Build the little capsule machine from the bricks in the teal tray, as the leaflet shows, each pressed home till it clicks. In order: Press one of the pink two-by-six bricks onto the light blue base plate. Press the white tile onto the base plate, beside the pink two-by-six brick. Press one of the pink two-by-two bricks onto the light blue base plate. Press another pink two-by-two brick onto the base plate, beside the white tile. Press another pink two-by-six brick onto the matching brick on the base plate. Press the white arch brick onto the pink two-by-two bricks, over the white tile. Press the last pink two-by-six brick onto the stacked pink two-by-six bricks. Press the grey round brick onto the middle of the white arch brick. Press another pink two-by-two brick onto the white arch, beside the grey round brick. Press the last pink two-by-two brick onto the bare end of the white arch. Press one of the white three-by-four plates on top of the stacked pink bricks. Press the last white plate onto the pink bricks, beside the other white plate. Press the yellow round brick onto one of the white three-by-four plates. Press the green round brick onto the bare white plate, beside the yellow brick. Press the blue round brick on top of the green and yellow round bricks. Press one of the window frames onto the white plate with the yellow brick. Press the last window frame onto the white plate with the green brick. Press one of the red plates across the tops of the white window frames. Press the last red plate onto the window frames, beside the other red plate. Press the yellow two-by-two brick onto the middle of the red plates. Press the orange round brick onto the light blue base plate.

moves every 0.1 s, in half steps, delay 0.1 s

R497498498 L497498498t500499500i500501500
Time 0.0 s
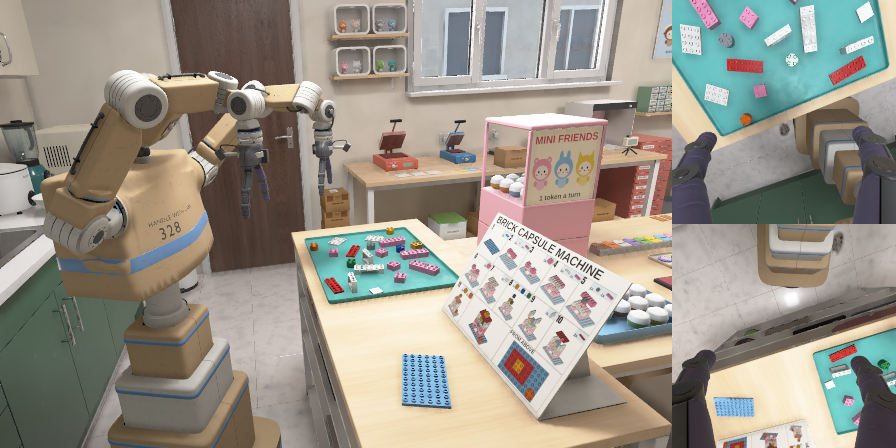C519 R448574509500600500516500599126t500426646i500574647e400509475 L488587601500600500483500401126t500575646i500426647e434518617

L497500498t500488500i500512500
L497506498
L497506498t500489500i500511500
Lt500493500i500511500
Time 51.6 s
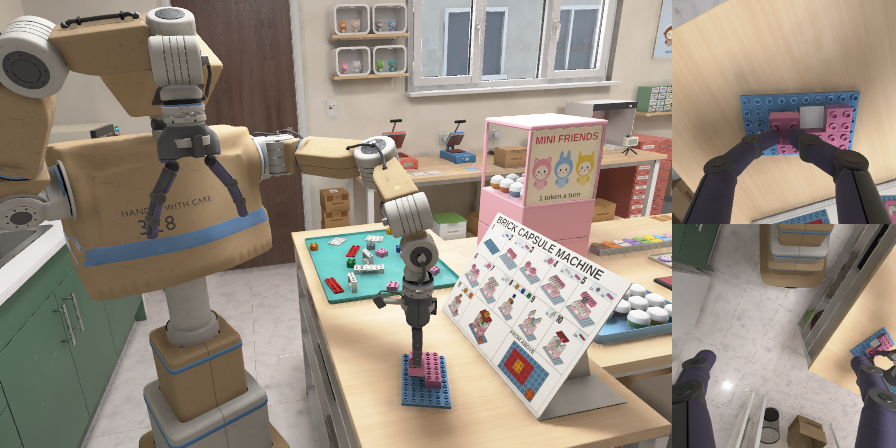C519 R444553417500600500579500562126t500426646i500574647e389490425 L535639441500600500515500599006t500511646i500488647e520548489

L497516505
L499518504
L502518504
L499514504
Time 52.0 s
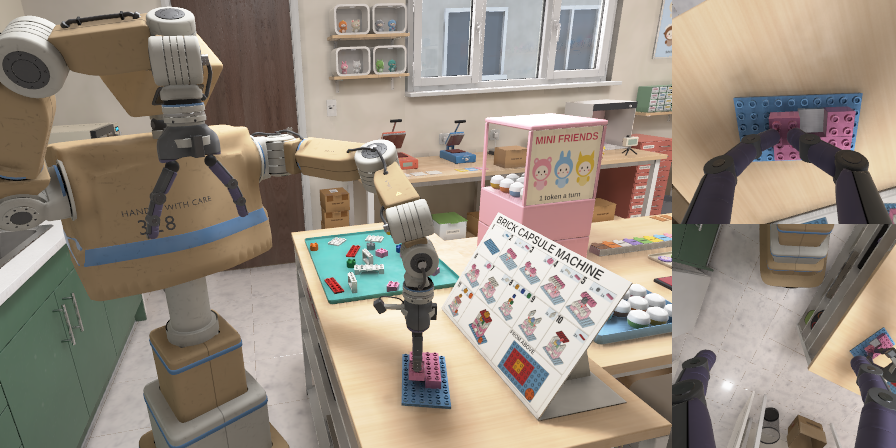C519 R444553417500600500579500562126t500426646i500574647e389490425 L536644442500600500515500599006t500511646i500488647e520551489

L496508502
L496506502
L496506502
L496518502500502500500
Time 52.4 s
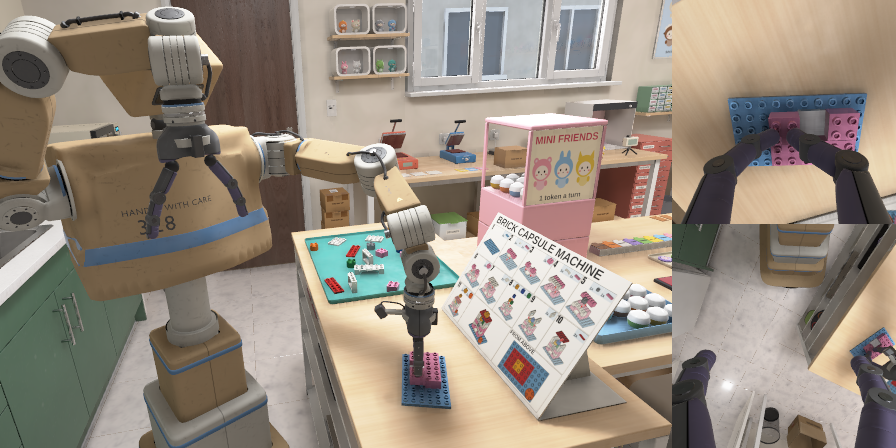C519 R444553417500600500579500562126t500426646i500574647e389490425 L536646442500600500515500599006t500510646i500488647e520552489

L496526502
L496528502
L496528502500500500500
hold
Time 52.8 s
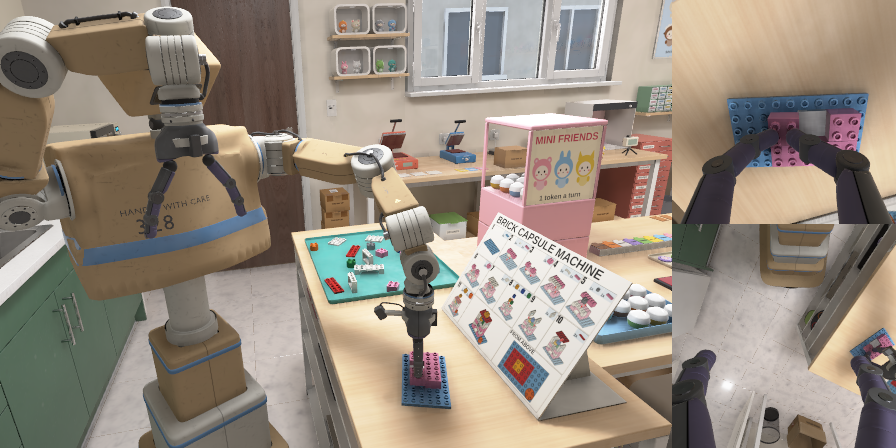C519 R443553418500600500579500562126t500426646i500574647e389490424 L536646442500600500515500599006t500510645i500487647e519553488

hold
L498504503
L498482503500500500500
L496464502
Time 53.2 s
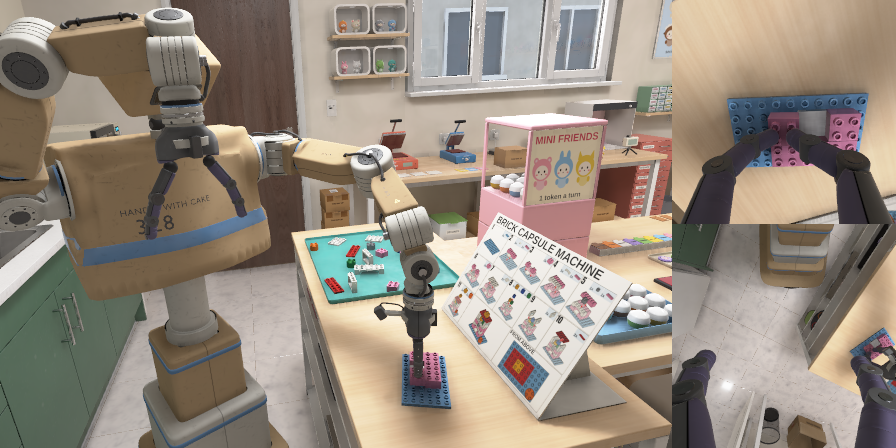C519 R443553417500600500579500562126t500426646i500574647e389491425 L536646442500600500515500599006t500510645i500487647e519553488

L493452503498500499500
L492468504494500501500
L492486504492500502500
L495498504492500502500
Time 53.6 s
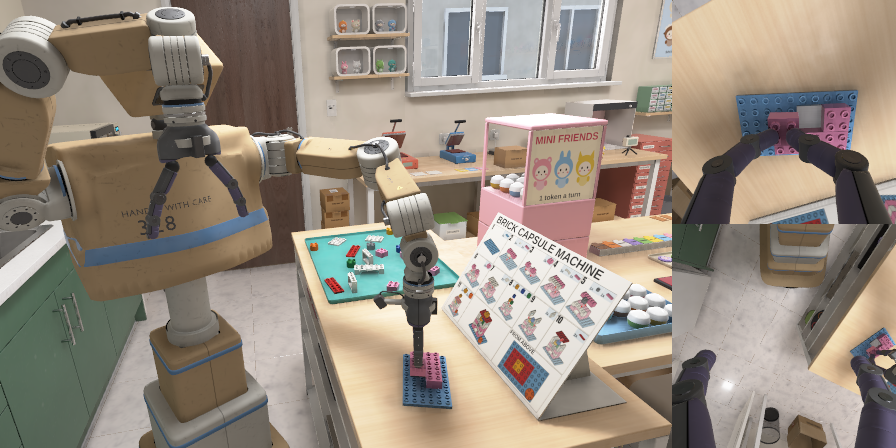C519 R444553417500600500579500562126t500426646i500574647e389490425 L536639442500600497515503599006t500510645i500487647e523548493

L496500502492500502500
hold
hold
hold
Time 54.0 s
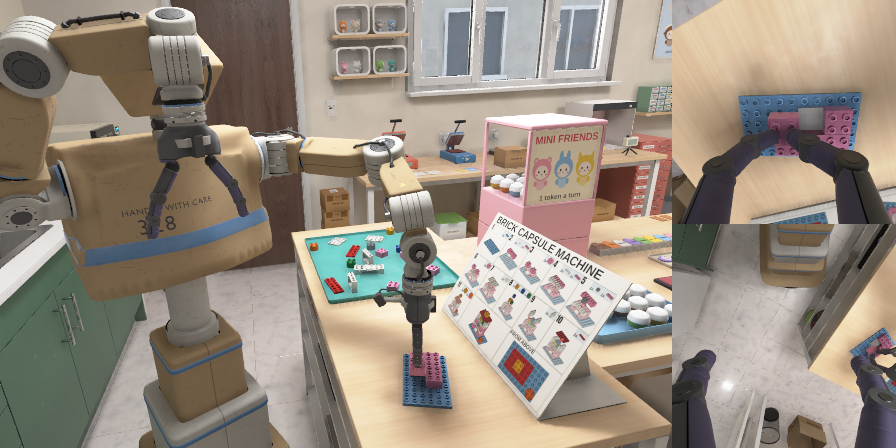C519 R444553417500600500579500562126t500426646i500574647e389490425 L535640442500600493515507599006t500510645i500487647e524548496

hold
L498506499
L499516497
L500520500
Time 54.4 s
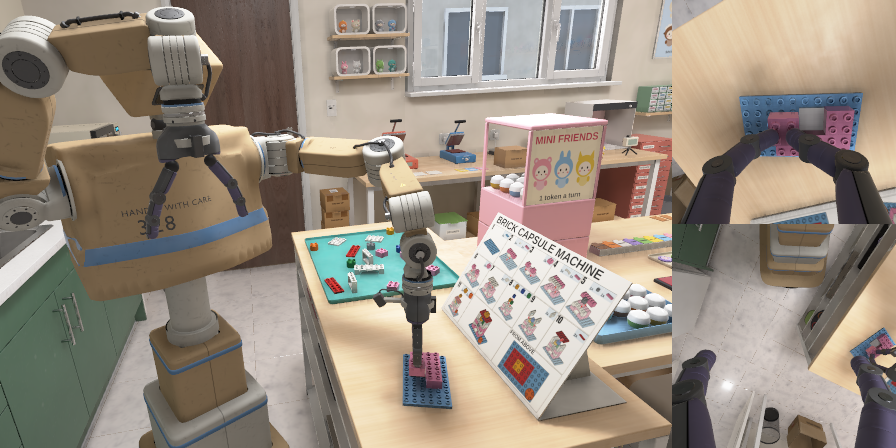C519 R444553417500600500579500562126t500426646i500574647e389490424 L535641442500600493515507599006t500510645i500487647e524549496

L499520504
L499514504e496506488
L501508503
L497504501500500500500
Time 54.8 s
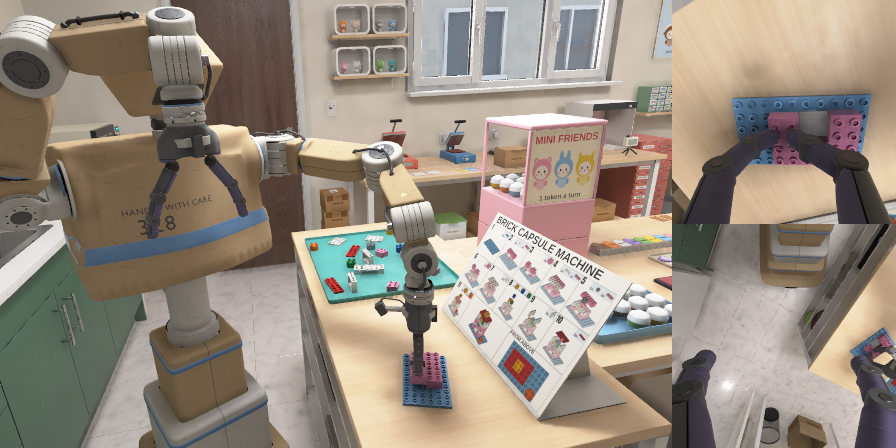C519 R444553417500600500579500562126t500426646i500574647e389490424 L536645442500600493515507599006t500510645i500487647e523551494

L496506502
L496514502
L496524502
L496526502
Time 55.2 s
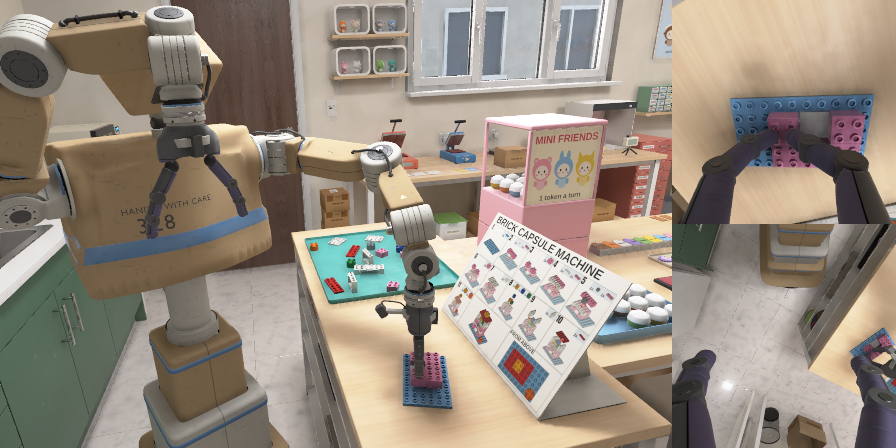C519 R443553418500600500579500562126t500426646i500574647e389490424 L536646442500600493515507599006t500510645i500487647e523552494

hold
hold
hold
L496508502
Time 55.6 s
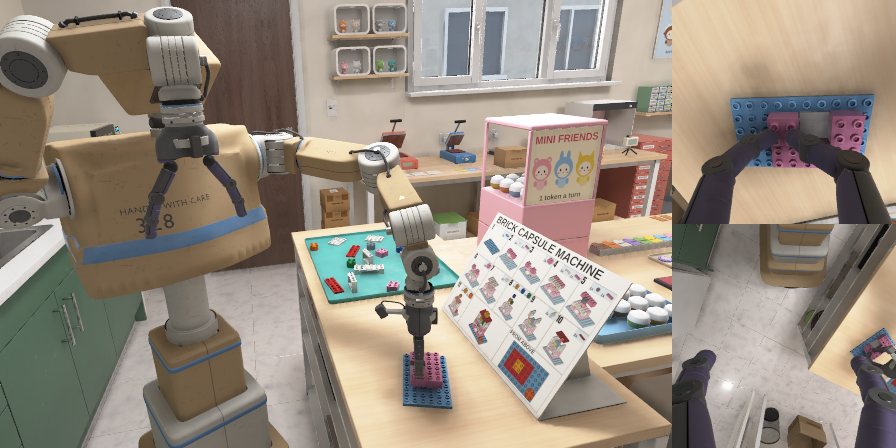C519 R443553417500600500579500562126t500426646i500574647e389490424 L536646442500600493515507599006t500510645i500487647e523552493

L497494501
L496492502497500501500
L497492505
hold
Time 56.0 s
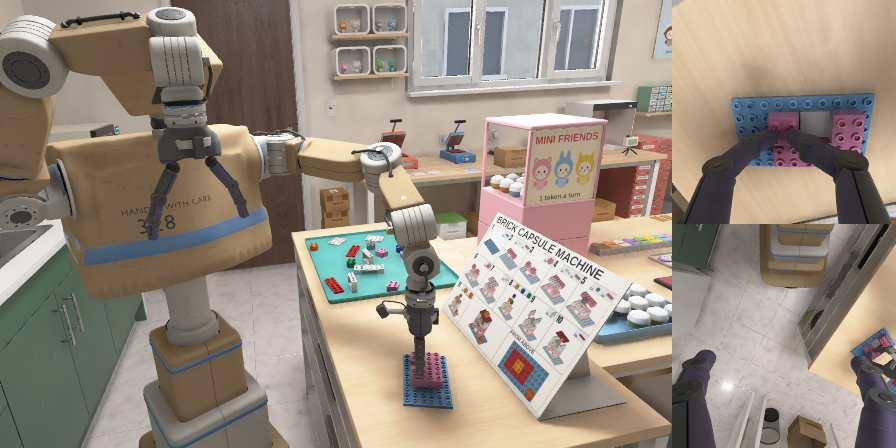C519 R444553417500600500579500562126t500426646i500574647e389490424 L536646442499600493515507599006t500510645i500487647e523552494

L496494502499500502500
hold
hold
hold
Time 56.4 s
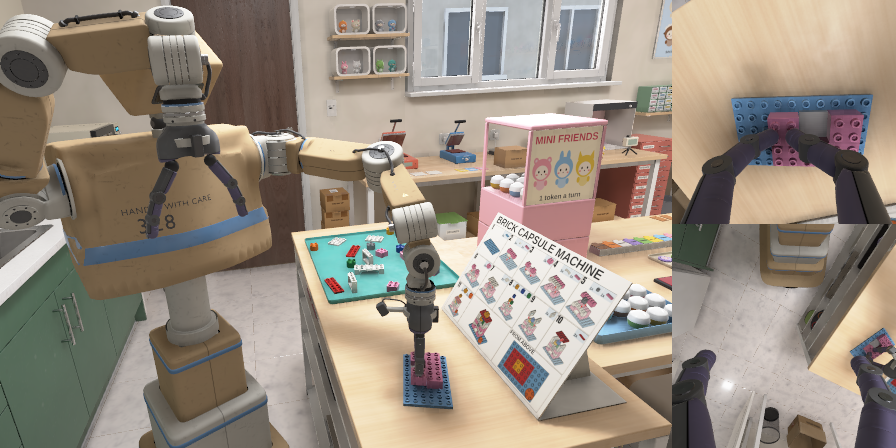C519 R444553417500600500579500562126t500426646i500574647e389490424 L536646442498600492515509599006t500510645i500487647e524551495

hold
L496498502504498498500
L496500502
L497502501504500498500
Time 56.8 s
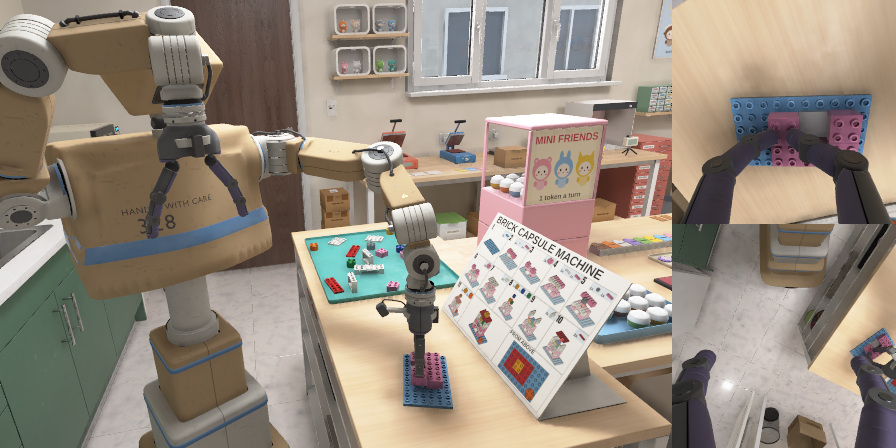C519 R444553417500600500579500562126t500426646i500574647e389490424 L536646442499600493514507599006t500510645i500487647e523552494

L499506502
L496514502
L496522502
L496520502
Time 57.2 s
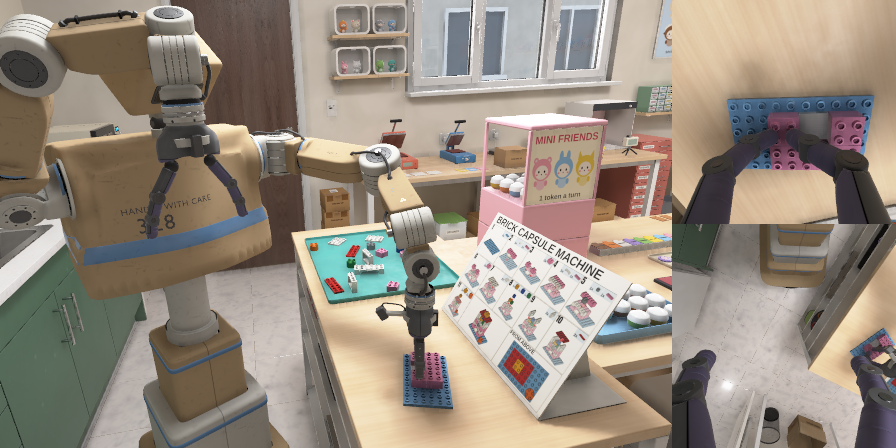C519 R443553418500600500579500562126t500426646i500574647e389490424 L536647442500600494514506599006t500510645i500487647e522553493

L496520502500500500500
hold
hold
L496516502t500486494
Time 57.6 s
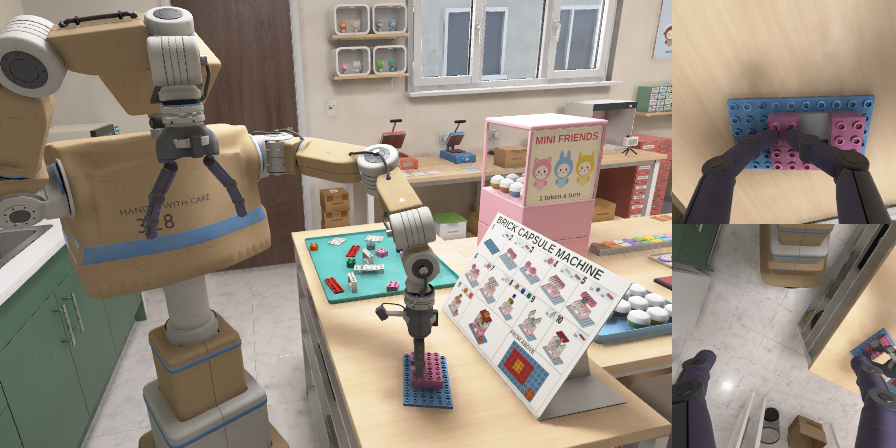C519 R443553417500600500579500562126t500426646i500574647e389490424 L536647442500600494514506599006t500510645i500487647e522553492

L496512502t500490496i500518492
L496504502t500499499i500507497
L497494505t500505501i500499500
L498478510t500506501i500497500
L498462523t500508501i500494500
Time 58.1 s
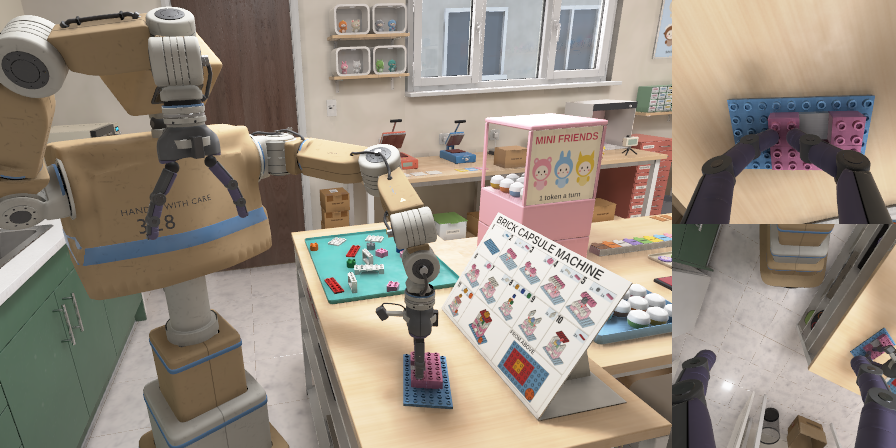C519 R444553417500600500579500562126t500426646i500574647e389490424 L536647442500600495515505599007t500511645i500488647e522553493

L503464558501498498500i500496500
L513474594501496498500t500502500
L517488616500494500500e541484606
L516494623502492501500
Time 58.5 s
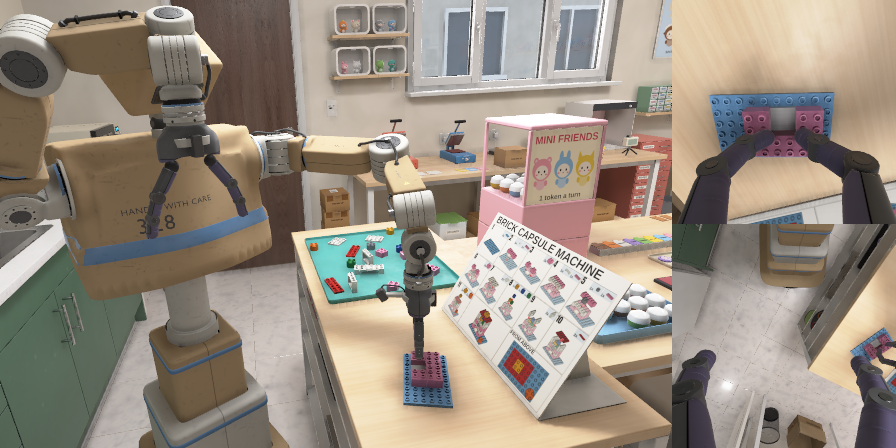C519 R444553417500600500579500562126t500426646i500574647e389490424 L539641457501600494512505599019t500518646i500483647e531547513

L517498626503492502500
L517496626502492501500
L515496625502492501500
L516496623502492501500
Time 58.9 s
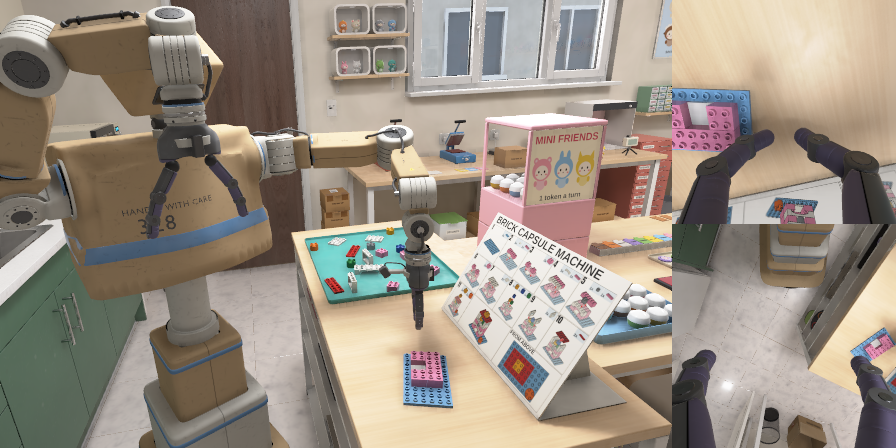C519 R444553417500600500579500562126t500426646i500574647e389490424 L543641485501600495506505600019t500518646i500483647e534547539

L517498626504492501500
L516496623504492501500
L518496625503490499500
L518496625503490499500
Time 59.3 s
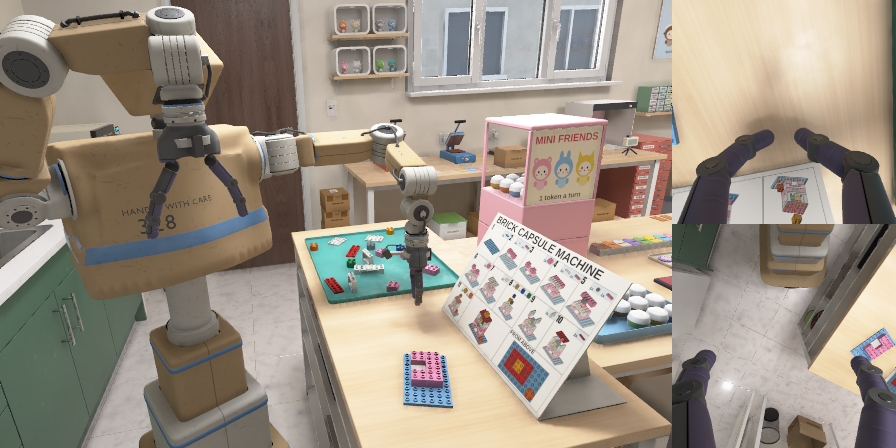C519 R444553417500600500579500562126t500426646i500574647e389490424 L547640513501600496500504600018t500518646i500483647e527549563

L516496623503490499500
L516496623502490501500
L516498623502492501500
L516498623504492501500
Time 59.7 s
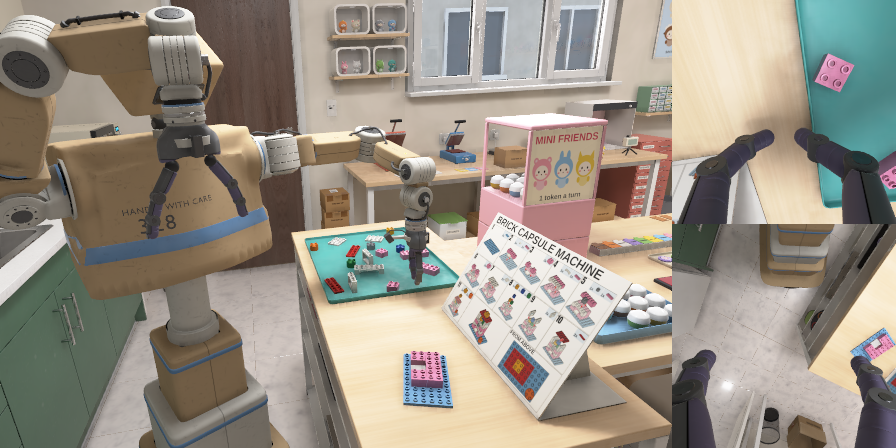C519 R444553417500600500579500562126t500426646i500574647e389490424 L551640540500600497492503600018t500518646i500483647e516552580

L518496625504490501500e465490536
L517496626503490499500e472478529
L519496627504492498500
L519496623504492498500
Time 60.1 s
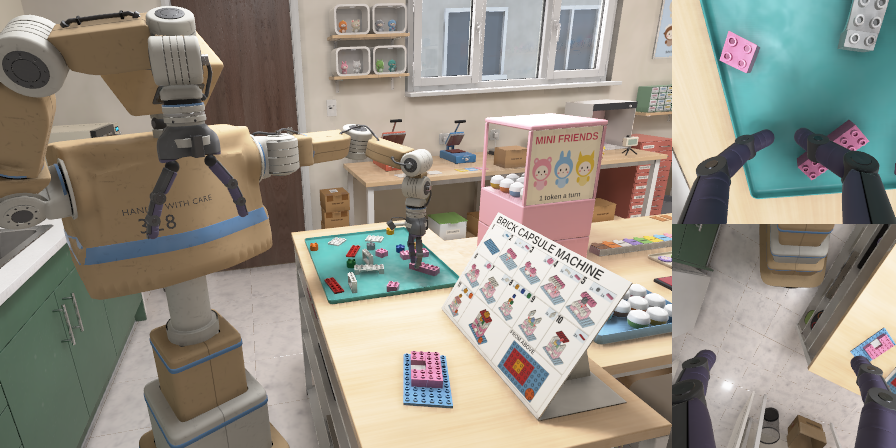C519 R444553417500600500579500562126t500426646i500574647e389490424 L555640564500600498487502599018t500518646i500483647e510550586

L518496622503492499500
L517496619503494499500
L516496604503494499500
L513498590
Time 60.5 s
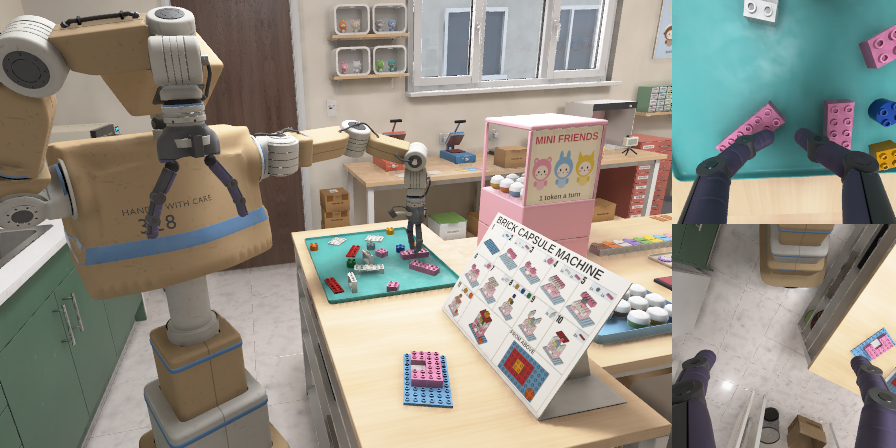C519 R444553417500600500579500562126t500426646i500574647e389490424 L559640594499600499481501598018t500518646i500483647e512548584

L510496563504498498500
L505494538504498498500
L500496517
hold
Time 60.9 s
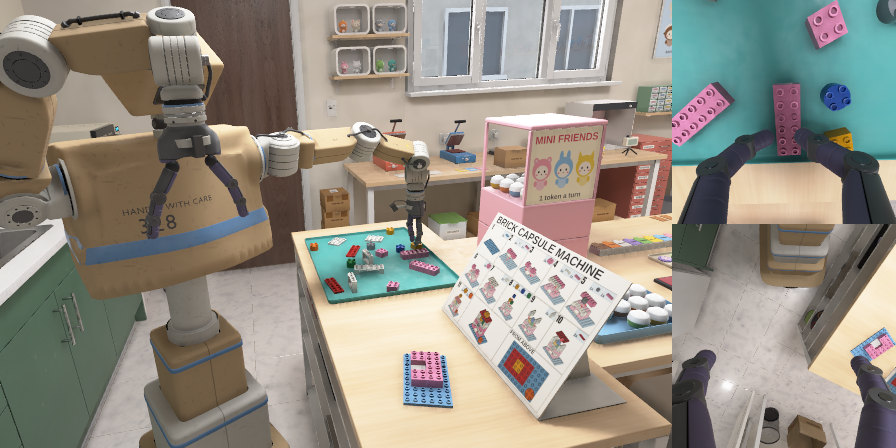C519 R444553417500600500579500562126t500426646i500574647e389490424 L562640607500600500479500598018t500518646i500483647e516550580

hold
hold
hold
hold
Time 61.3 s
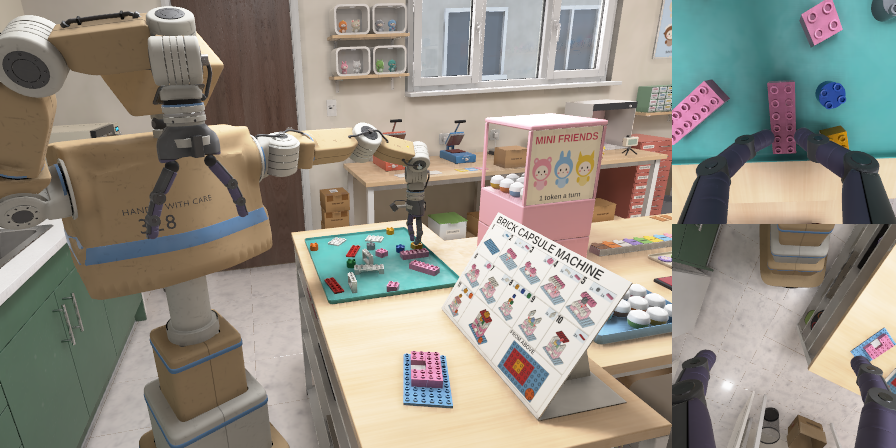C519 R444553417500600500579500562126t500426646i500574647e389490424 L562640607500600501479499598018t500518646i500483647e516550580

L496496495
L495494494
L495494497
hold
hold
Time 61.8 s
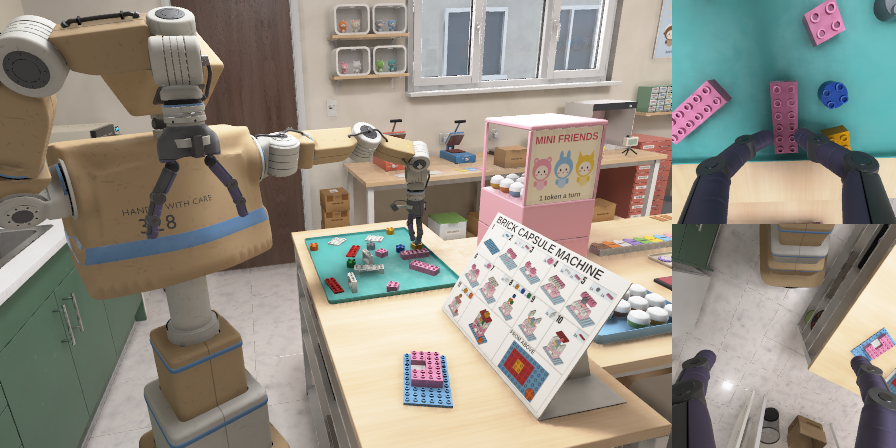C519 R444553417500600500579500562126t500426646i500574647e389490424 L562640606500600501479499598018t500518646i500483647e516550580

L496510499498500499500
L496524499
L496526499
L496522499t500495500i500505500
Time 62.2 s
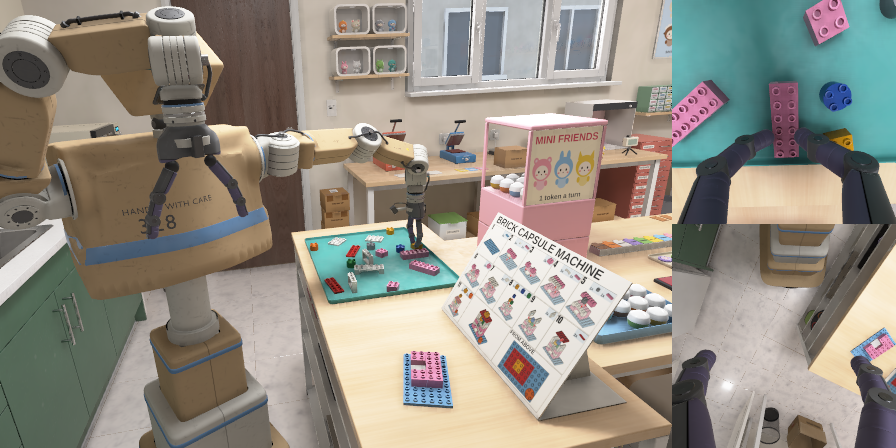C519 R444553417500600500579500562126t500426646i500574647e389490424 L562644606500600500479500598018t500518646i500483647e516551579

L494514498
L494506498t500495500i500505500
Lt500495500i500506500
Lt500495500i500505500
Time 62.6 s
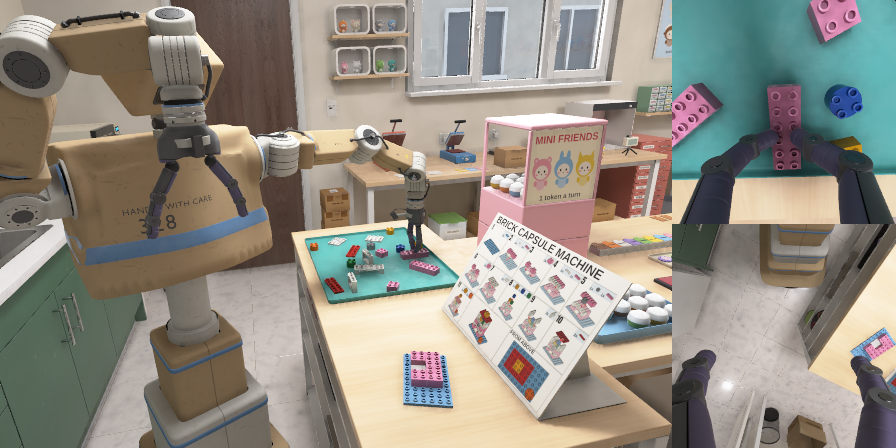C519 R444553417500600500579500562126t500426646i500574647e389490424 L562648606500600500478500598009t500513646i500487647e516552579

Lt500495500i500503500
Lt500496498i500507497
Lt500491495i500515492
Lt500485492i500523488
L497494498i500523488
L497482498t500486493i500521489
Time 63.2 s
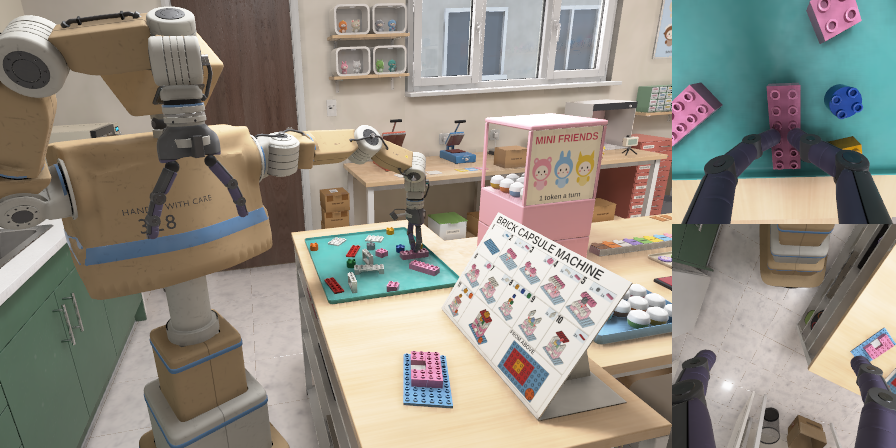C519 R444553417500600500579500562126t500426646i500574647e389490424 L562648606500600500478500598006t500511646i500489647e516552579

L496468492500502500500t500491496i500515493
L490460466500512500500t500493497i500511495
L486458436499526502500t500492497i500512495
L485466419499540502500t500491496i500515493
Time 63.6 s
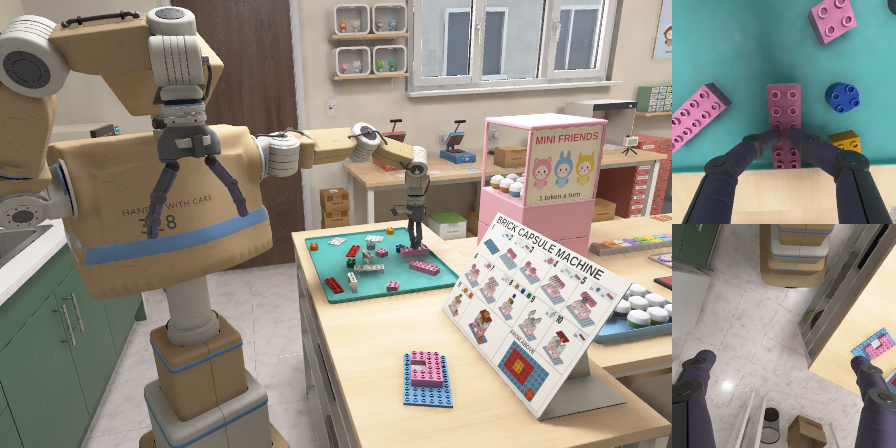C519 R444553417500600500579500562126t500426646i500574647e389490424 L562643603500600500482500598006t500512646i500489647e514550582

L486480412500548500500t500489495i500517492
L487490410500552500500t500487494i500519491
L487494410499552502500t500489495i500517492
L487496410497554501500t500490496i500515494
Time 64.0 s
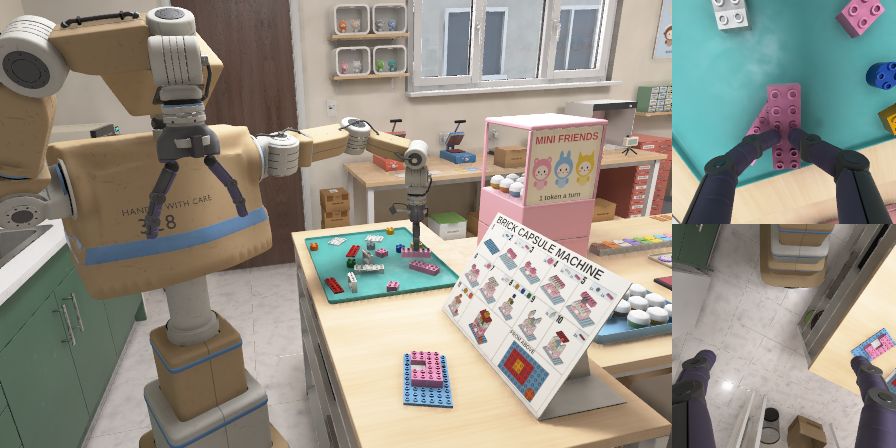C519 R444553417500600500579500562126t500426646i500574647e389490424 L559638582501600501521499598006t500512646i500489647e510546586

L487496410497558501500t500492497i500512495
L486496415499558502500
L487496413499560502500t500493497i500511495
L487496413499560502500
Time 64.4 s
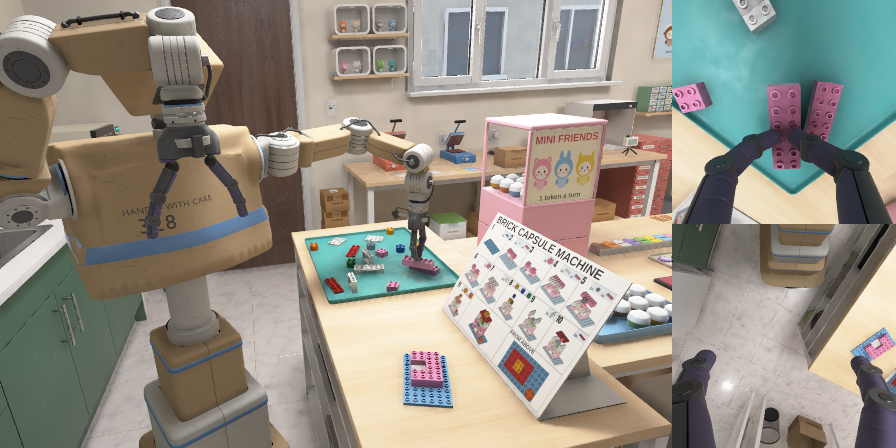C519 R444553417500600500579500562126t500426646i500574647e389490424 L557638565500600500557500582006t500512646i500489647e512546584

L487494413499560502500
L488494412500560500500
L487496410498558499500
L487496413497556501500
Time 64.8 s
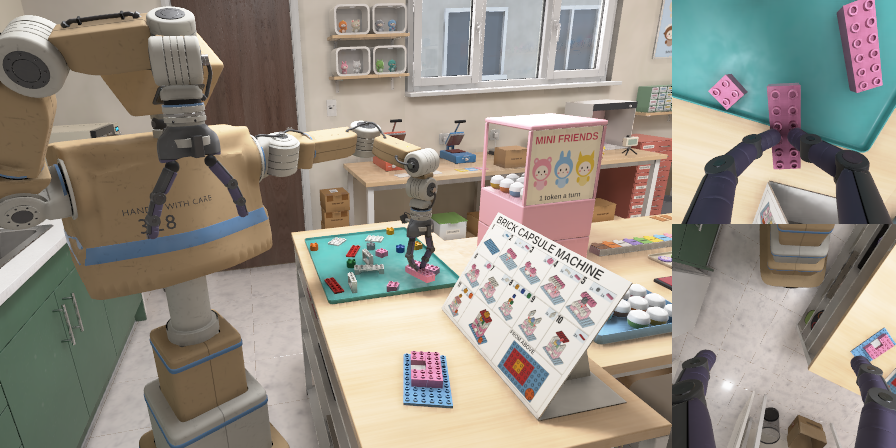C519 R444553417500600500579500562126t500426646i500574647e389490424 L555638546500600500588500548006t500512646i500489647e518548577

L487496413499554502500
L488494409500552500500
L487494410500546500500
L486496408500540500500
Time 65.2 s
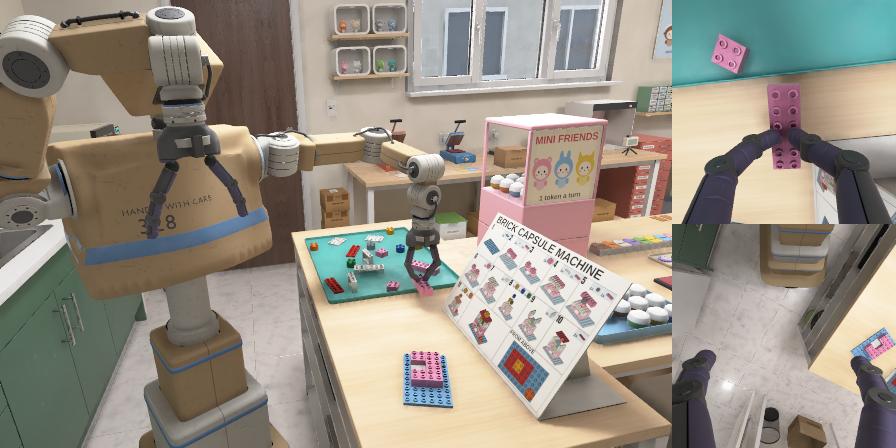C519 R444553417500600500579500562126t500426646i500574647e389490424 L553637524500600500600500505006t500512646i500489647e527552563

L486496405500532500500e529504423
L486494405498516499500e529488420
L486494408498504499500e523482418
L486494408e516480414
